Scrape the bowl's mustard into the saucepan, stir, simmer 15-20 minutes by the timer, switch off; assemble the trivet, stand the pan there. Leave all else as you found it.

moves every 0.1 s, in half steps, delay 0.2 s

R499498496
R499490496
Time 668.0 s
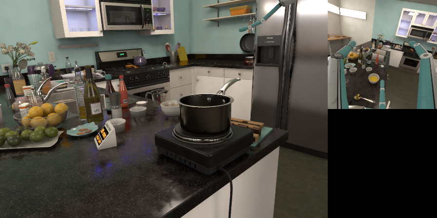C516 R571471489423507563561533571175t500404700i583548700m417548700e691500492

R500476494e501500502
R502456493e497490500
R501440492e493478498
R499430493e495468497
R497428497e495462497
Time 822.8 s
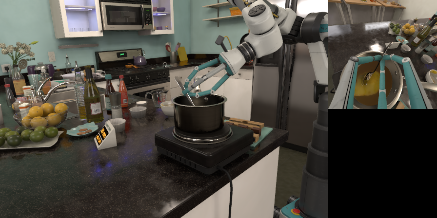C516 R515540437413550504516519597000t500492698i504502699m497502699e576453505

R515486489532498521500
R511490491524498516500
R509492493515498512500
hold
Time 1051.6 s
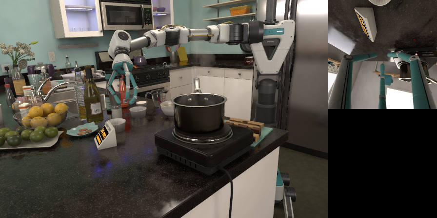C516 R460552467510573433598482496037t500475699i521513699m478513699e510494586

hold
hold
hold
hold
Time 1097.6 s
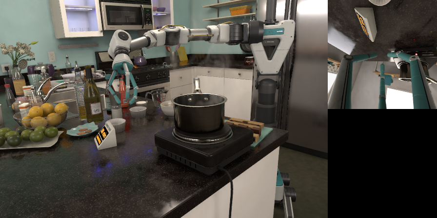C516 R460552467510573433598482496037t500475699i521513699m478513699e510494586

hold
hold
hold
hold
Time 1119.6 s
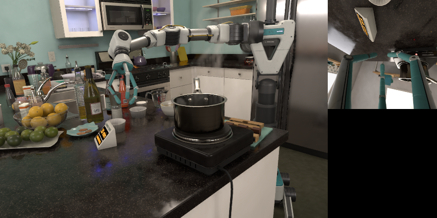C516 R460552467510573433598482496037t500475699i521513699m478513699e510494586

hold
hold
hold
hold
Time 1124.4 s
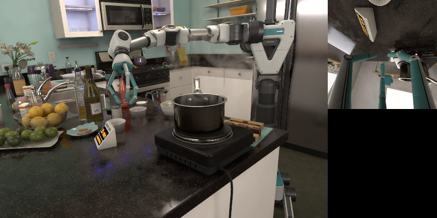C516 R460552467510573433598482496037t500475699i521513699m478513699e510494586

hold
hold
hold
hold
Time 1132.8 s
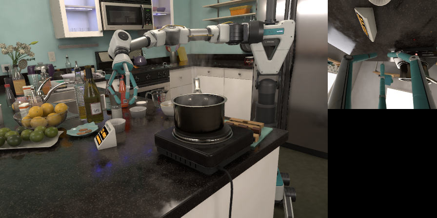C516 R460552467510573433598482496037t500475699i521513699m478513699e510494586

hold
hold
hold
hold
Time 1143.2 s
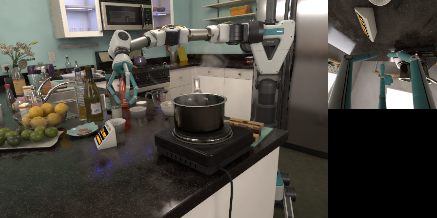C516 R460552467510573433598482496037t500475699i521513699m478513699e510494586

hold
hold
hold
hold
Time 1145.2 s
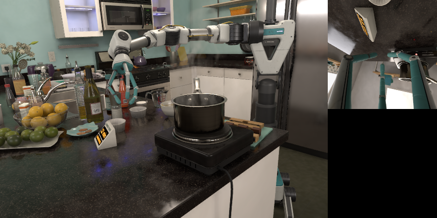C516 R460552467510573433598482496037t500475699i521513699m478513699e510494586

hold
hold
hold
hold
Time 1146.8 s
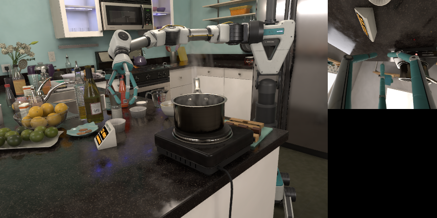C516 R460552467510573433598482496037t500475699i521513699m478513699e510494586

hold
hold
hold
hold
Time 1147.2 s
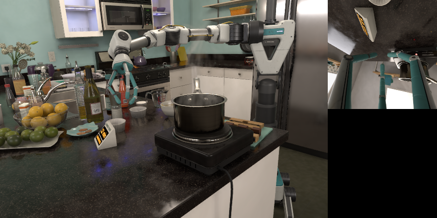C516 R460552467510573433598482496037t500475699i521513699m478513699e510494586

hold
hold
hold
hold
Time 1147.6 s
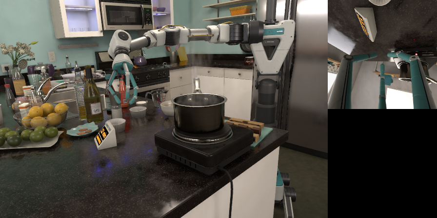C516 R460552467510573433598482496037t500475699i521513699m478513699e510494586

hold
hold
hold
hold
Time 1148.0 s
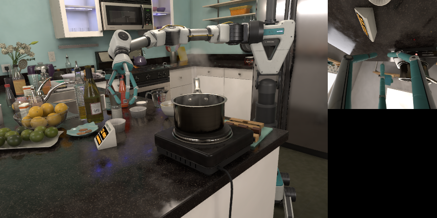C516 R460552467510573433598482496037t500475699i521513699m478513699e510494586

hold
hold
hold
hold
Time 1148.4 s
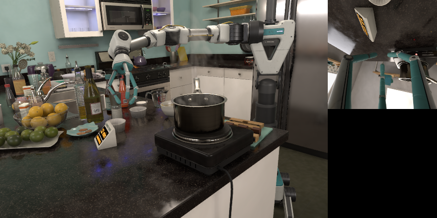C516 R460552467510573433598482496037t500475699i521513699m478513699e510494586

hold
hold
hold
hold
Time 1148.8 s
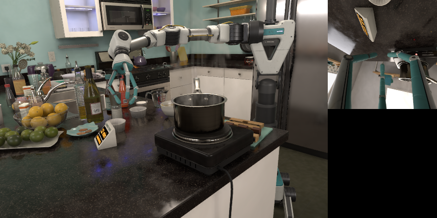C516 R460552467510573433598482496037t500475699i521513699m478513699e510494586

hold
hold
hold
hold
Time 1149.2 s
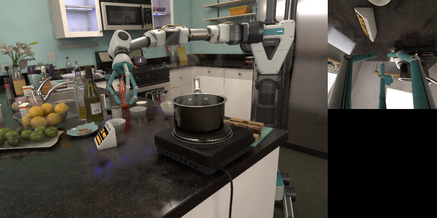C516 R460552467510573433598482496037t500475699i521513699m478513699e510494586

hold
hold
hold
hold
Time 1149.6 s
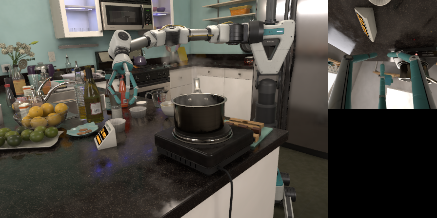C516 R460552467510573433598482496037t500475699i521513699m478513699e510494586

hold
hold
hold
hold
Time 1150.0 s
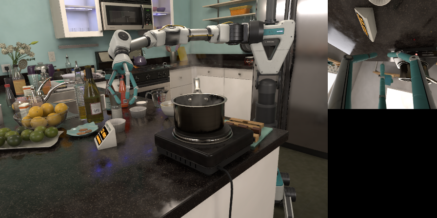C516 R460552467510573433598482496037t500475699i521513699m478513699e510494586

hold
hold
hold
hold
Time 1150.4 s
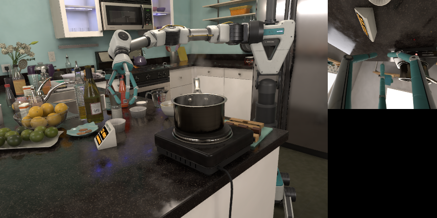C516 R460552467510573433598482496037t500475699i521513699m478513699e510494586

hold
hold
hold
hold
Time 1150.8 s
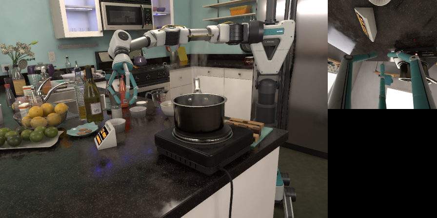C516 R460552467510573433598482496037t500475699i521513699m478513699e510494586

hold
hold
hold
hold
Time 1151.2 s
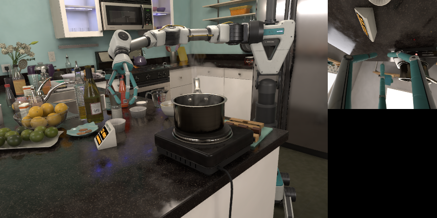C516 R460552467510573433598482496037t500475699i521513699m478513699e510494586

hold
hold
hold
hold
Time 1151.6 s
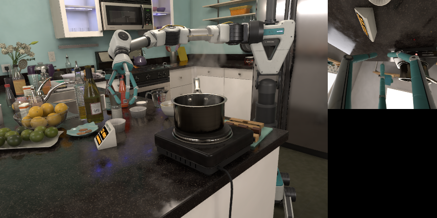C516 R460552467510573433598482496037t500475699i521513699m478513699e510494586

hold
hold
hold
hold
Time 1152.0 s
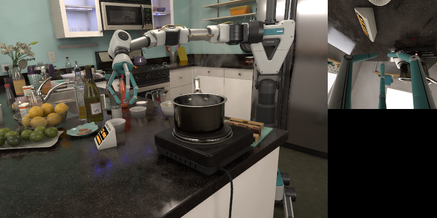C516 R460552467510573433598482496037t500475699i521513699m478513699e510494586

hold
hold
hold
hold
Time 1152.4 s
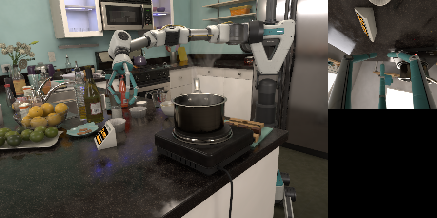C516 R460552467510573433598482496037t500475699i521513699m478513699e510494586

hold
hold
hold
hold
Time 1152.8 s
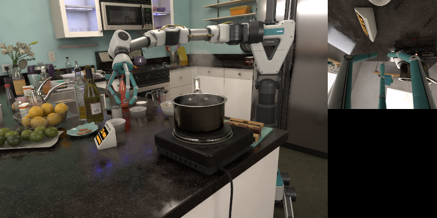C516 R460552467510573433598482496037t500475699i521513699m478513699e510494586

hold
hold
hold
hold
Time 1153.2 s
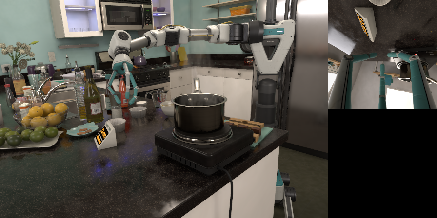C516 R460552467510573433598482496037t500475699i521513699m478513699e510494586

hold
hold
hold
hold
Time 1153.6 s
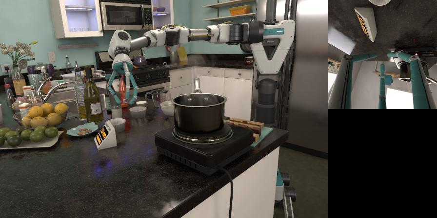C516 R460552467510573433598482496037t500475699i521513699m478513699e510494586

hold
hold
hold
hold
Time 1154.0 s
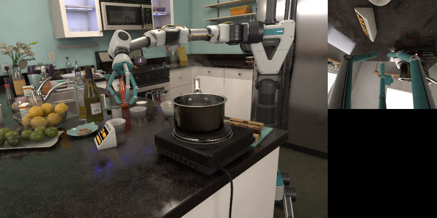C516 R460552467510573433598482496037t500475699i521513699m478513699e510494586

hold
hold
hold
hold
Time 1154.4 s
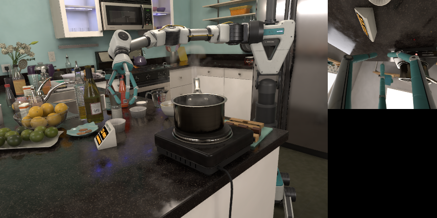C516 R460552467510573433598482496037t500475699i521513699m478513699e510494586

hold
hold
hold
hold
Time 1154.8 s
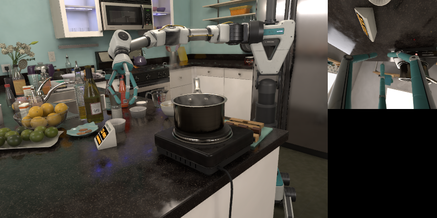C516 R460552467510573433598482496037t500475699i521513699m478513699e510494586

hold
hold
hold
hold
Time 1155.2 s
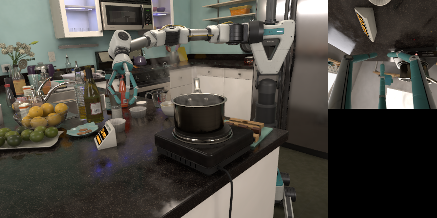C516 R460552467510573433598482496037t500475699i521513699m478513699e510494586

hold
hold
hold
hold
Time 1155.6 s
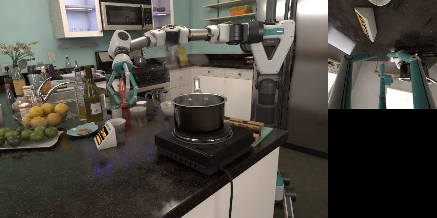C516 R460552467510573433598482496037t500475699i521513699m478513699e510494586

hold
hold
hold
hold
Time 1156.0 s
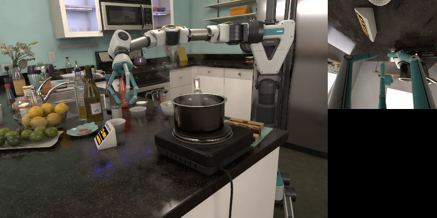C516 R460552467510573433598482496037t500475699i521513699m478513699e510494586

hold
hold
hold
hold
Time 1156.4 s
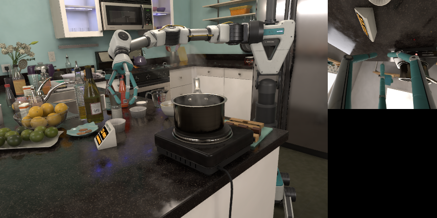C516 R460552467510573433598482496037t500475699i521513699m478513699e510494586

hold
hold
hold
hold
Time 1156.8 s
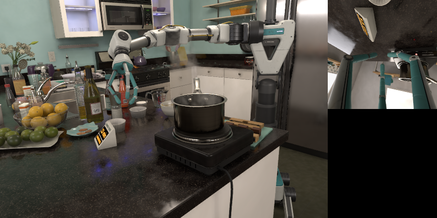C516 R460552467510573433598482496037t500475699i521513699m478513699e510494586

hold
hold
hold
hold
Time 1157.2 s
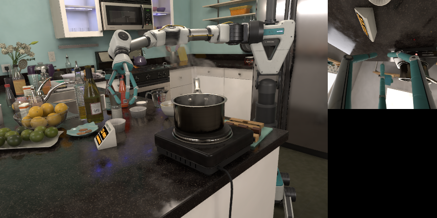C516 R460552467510573433598482496037t500475699i521513699m478513699e510494586

hold
hold
hold
hold
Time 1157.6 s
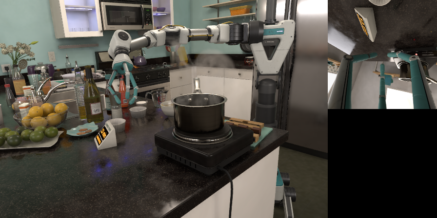C516 R460552467510573433598482496037t500475699i521513699m478513699e510494586

hold
hold
hold
hold
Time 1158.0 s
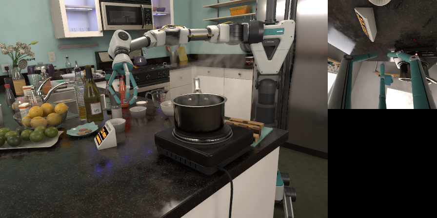C516 R460552467510573433598482496037t500475699i521513699m478513699e510494586

hold
hold
hold
hold
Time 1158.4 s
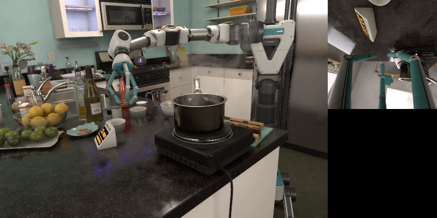C516 R460552467510573433598482496037t500475699i521513699m478513699e510494586

hold
hold
hold
hold
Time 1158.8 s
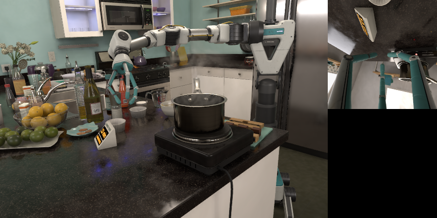C516 R460552467510573433598482496037t500475699i521513699m478513699e510494586

hold
hold
hold
hold
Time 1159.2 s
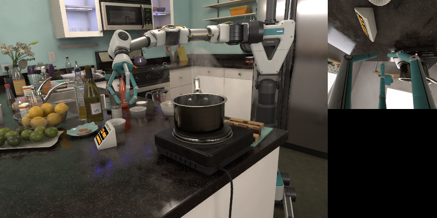C516 R460552467510573433598482496037t500475699i521513699m478513699e510494586

hold
hold
hold
hold
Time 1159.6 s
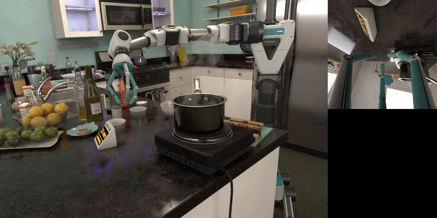C516 R460552467510573433598482496037t500475699i521513699m478513699e510494586

hold
hold
hold
hold
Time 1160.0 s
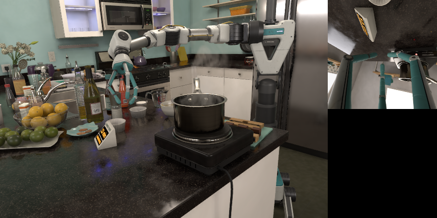C516 R460552467510573433598482496037t500475699i521513699m478513699e510494586

hold
hold
hold
hold
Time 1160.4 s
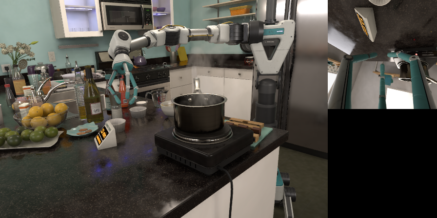C516 R460552467510573433598482496037t500475699i521513699m478513699e510494586

hold
hold
hold
hold
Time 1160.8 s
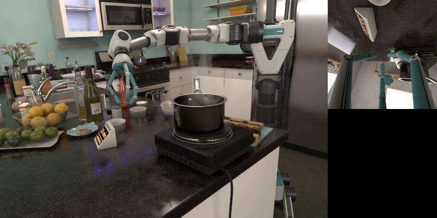C516 R460552467510573433598482496037t500475699i521513699m478513699e510494586

hold
hold
hold
hold
